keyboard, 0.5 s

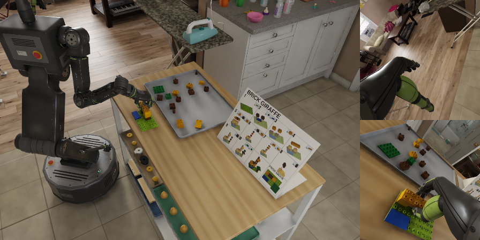R -195 1006 1168, 1 100 1, 89 -2 45, 25, tips 15 27 124, 24 67 125, 7 67 124, -10 43 56, -22 41 51. L -900 736 1793, 0 100 0, -20 0 -98, 96, tips 15 12 123, 21 -106 124, 4 -106 125, -13 -107 122, -28 -104 102. Base. Camera 1070, 0 69 73, 100 0 0

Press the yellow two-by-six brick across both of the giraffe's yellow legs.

R> d1 r2 i1 j1 x15 thumb -1 -7 5 index 0 4 2 middle 0 3 2
